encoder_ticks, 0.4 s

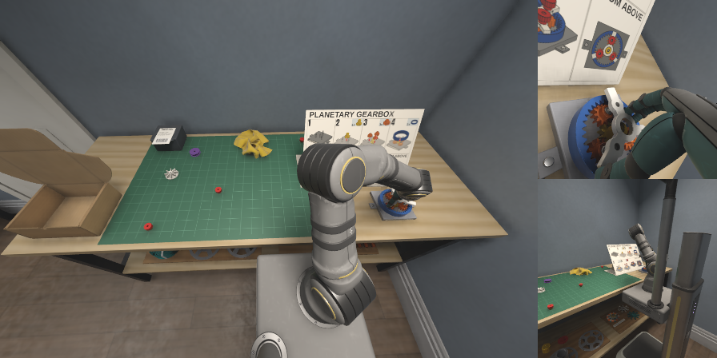R joints -31 34 -88 127 68 25 -42, 331 -314 61, -2 -2 -100, 50 -87 1, 68, tips 12 1 104, 20 80 105, 5 81 105. Torso joints 451. Base. Camera 14 155 616, 61 -2 -79, -4 -100 0
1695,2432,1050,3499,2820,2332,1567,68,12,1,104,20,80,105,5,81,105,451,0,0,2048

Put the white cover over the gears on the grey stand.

1725,2416,1094,3507,2846,2300,1537,53,13,8,105,20,76,106,5,78,106,451,0,0,2048
